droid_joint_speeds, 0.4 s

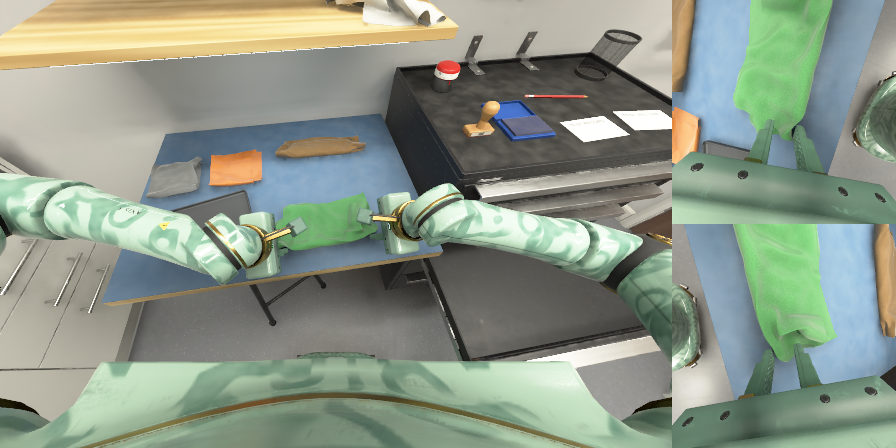R joints 58 42 -73 132 65 -94 7, 426 -89 856, 42 30 -86, 86 15 48, 28. L joints 86 42 -107 141 62 -99 54, 387 123 856, 49 -13 -86, -87 -15 -47, 28. Torso joints 281. Base. Head 0 58. Camera 159 0 1301, 53 0 -85, 0 -100 0

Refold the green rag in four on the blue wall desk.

[0.04, -0.01, 0.01, -0.01, 0.07, -0.03, 0.01, 0.74, 0.03, 0.01, 0.02, -0.01, 0.06, 0.03, -0.03, 0.74, 0.000, 0.000, 0.000, 0.000, 0.00, 0.00]
